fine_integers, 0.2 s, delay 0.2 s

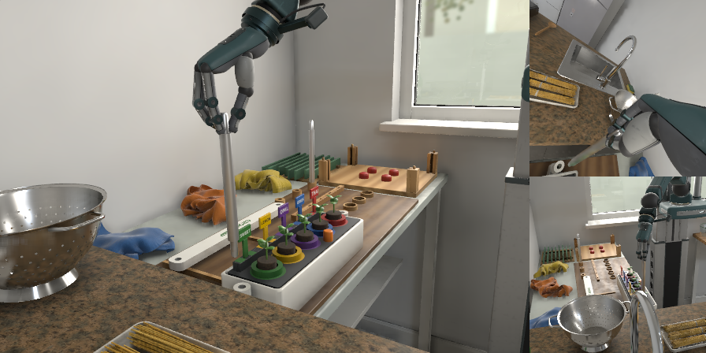R 708 -430 342, 5 -4 -100, 83 -56 6, 2, tips 15 36 124, 22 55 126, 4 52 124. Base. Camera 1188 -27 427, -79 -56 -26, -57 82 -4
70834,-43047,34213,27242,14436,355,240,1543,3619,12433,2194,5496,12626,397,5224,12435,0,0,0

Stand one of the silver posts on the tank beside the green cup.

71234,-41954,31761,27114,14671,366,0,1915,4641,12120,2076,4458,12233,422,5133,12394,5,0,1
